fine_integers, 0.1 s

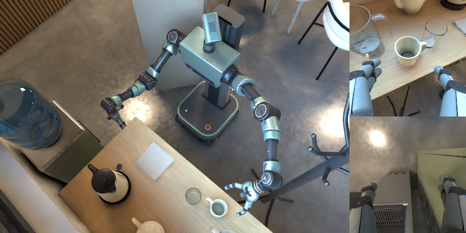R 665 -250 761, 3 -1 -100, 2 100 -1, 126, tips 0 -75 146, 12 74 147, -12 74 147. L 611 613 1025, 60 -27 -75, -43 -90 -2, 114, tips 0 66 146, 12 -65 147, -12 -65 147. Camera 861 577 2425, -26 -31 -92, -67 74 -6
66459,-24988,76104,284,31067,-173,12610,0,-7488,14559,1152,7362,14675,-1151,7362,14675,61070,61311,102475,27400,-6269,10470,11393,0,6644,14648,1151,-6459,14718,-1151,-6459,14718

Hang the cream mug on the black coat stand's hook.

66465,-24993,76089,283,31068,-151,12610,0,-7487,14559,1151,7360,14675,-1151,7360,14675,62375,61175,100823,26943,-6565,10540,11613,0,6747,14568,1151,-6591,14643,-1152,-6591,14643
